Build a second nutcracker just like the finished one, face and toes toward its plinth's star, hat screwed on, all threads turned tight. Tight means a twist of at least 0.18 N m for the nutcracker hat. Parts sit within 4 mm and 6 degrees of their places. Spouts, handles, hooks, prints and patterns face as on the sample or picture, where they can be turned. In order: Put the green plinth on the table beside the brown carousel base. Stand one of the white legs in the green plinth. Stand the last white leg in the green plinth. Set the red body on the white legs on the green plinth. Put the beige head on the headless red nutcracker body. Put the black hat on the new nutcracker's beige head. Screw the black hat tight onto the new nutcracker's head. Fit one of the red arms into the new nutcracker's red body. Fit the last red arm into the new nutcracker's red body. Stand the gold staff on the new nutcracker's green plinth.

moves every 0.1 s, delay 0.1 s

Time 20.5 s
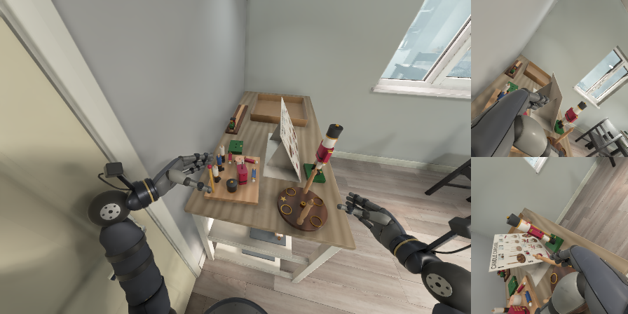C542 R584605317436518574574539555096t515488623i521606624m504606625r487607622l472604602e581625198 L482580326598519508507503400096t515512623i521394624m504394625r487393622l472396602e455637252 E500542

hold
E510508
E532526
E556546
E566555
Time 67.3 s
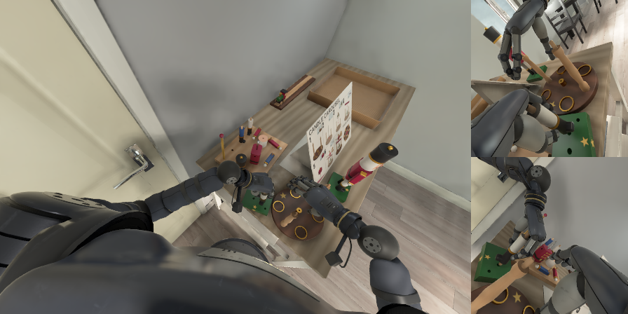C556 R557638299486588545443456569096t515488623i521606624m504606625r487607622l472604602e585620185 L527653308512599503401512497014t515467624i524434626m506443625r490457556l478458551e425627282 E517556

hold
L499502502500499501500
L498505504499498501500
L499505503499498501500
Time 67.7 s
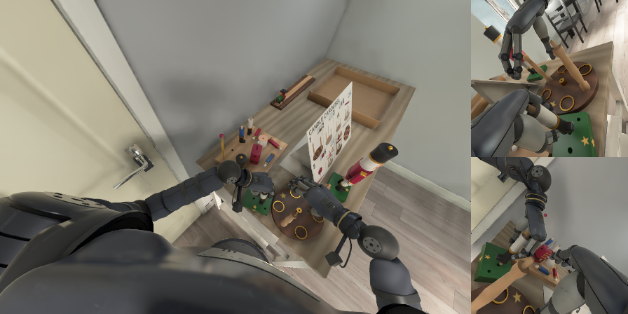C556 R557637299486588545443456569096t515488623i521606624m504606625r487607622l472604602e585620185 L527654309512599503401512496014t515467624i524434626m506443625r490457556l478458551e425627282 E517556

L499504501
L500505499
L500506499
L500504500
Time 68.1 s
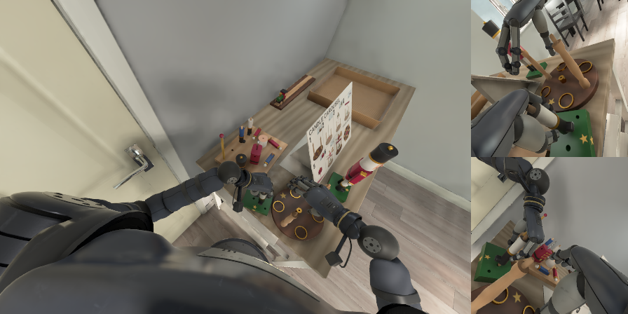C556 R557638299486588545443456569096t515488623i521606624m504606625r487607622l472604602e585620185 L527656309511599502401511494014t515467624i524434626m506443625r490457556l478458551e425627282 E517556

hold
Lt505483494
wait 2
L500504500500500501500t505480493i497520493
L500508501499499502500t505483494i497518494
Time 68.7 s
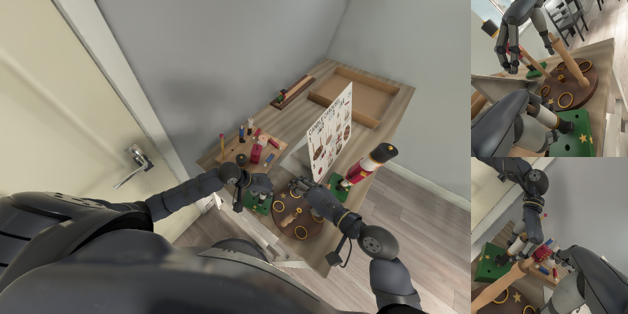C556 R557638299486588545443456569096t515488623i521606624m504606625r487607622l472604602e585620185 L527656309511599502401511495014t515467624i524434626m506443625r490457556l478458551e425627282 E517556

L500511501498499502500t505481493i497520493m500501500
L500514501498499502500t505478491i497521492m500502499
L499515500498499503500t505476490i497522491m500504498
L500515499t506477491i497520493m499509494
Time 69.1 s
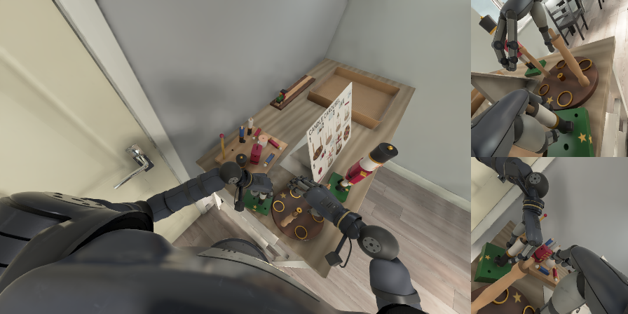C556 R557638300486588545443456569096t515488623i521606624m504606625r487607622l472604602e585620186 L527659310509600501401509493012t515466624i523435625m506443625r490457556l478458551e426628282 E517556

L501511500499499502500t501486494i500506499m499509495
L500507500499499502500i500506499
L500505500t498510505i502495503m501496504r500502510l501503509
L500504500t498507505i501494502m501497504
